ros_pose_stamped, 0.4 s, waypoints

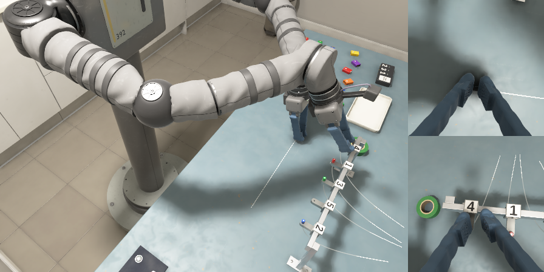R 770 22 162, 55 13 -83, 23 -97 0, 14. L 648 117 16, 29 -8 -95, -3 -100 7, 7. Camera 718 -556 750, -34 53 -78, 84 55 0
right_pose: {position: {x: 0.7699, y: 0.0225, z: 0.1615}, orientation: {x: -0.950, y: -0.109, z: -0.292, w: 0.034}}
right_gripper: {position: 0.0138}
left_pose: {position: {x: 0.6480, y: 0.1172, z: 0.0159}, orientation: {x: 0.988, y: -0.011, z: 0.148, w: 0.037}}
left_gripper: {position: 0.0071}

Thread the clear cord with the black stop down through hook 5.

right_pose: {position: {x: 0.7493, y: 0.0235, z: 0.1946}, orientation: {x: -0.932, y: -0.130, z: -0.335, w: 0.056}}
right_gripper: {position: 0.0140}
left_pose: {position: {x: 0.6476, y: 0.1157, z: 0.0090}, orientation: {x: 0.988, y: -0.011, z: 0.147, w: 0.039}}
left_gripper: {position: 0.0052}
